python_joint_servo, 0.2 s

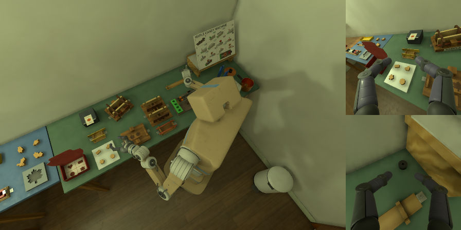R joints 22 18 -10 68 48 -56 110, 487 -577 46, 38 -67 -64, -87 -49 0, 48, tips 0 -32 146, 0 32 147. L joints -2 23 -6 133 6 -63 93, 481 339 240, 92 10 -37, -1 -96 -28, 51, tips 0 34 145, 0 -33 146. Torso joints 621. Base. Camera -11 421 1303, 24 -38 -89, -84 -55 1
right.servo_j([0.382, 0.322, -0.167, 1.191, 0.830, -0.974, 1.920])
right.gripper.move(0.048)
right.move_thumb(0.000, -0.032, 0.146)
right.move_index(0.000, 0.032, 0.147)
left.servo_j([-0.031, 0.405, -0.100, 2.313, 0.112, -1.093, 1.621])
left.gripper.move(0.051)
left.move_thumb(0.000, 0.034, 0.145)
left.move_index(0.000, -0.033, 0.146)
torso.move(0.621)
base.move(0.000, 0.000, 0.000)

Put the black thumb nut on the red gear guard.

right.servo_j([0.441, 0.310, -0.091, 1.013, 0.680, -0.852, 2.004])
right.gripper.move(0.047)
left.move_index(0.000, -0.034, 0.146)
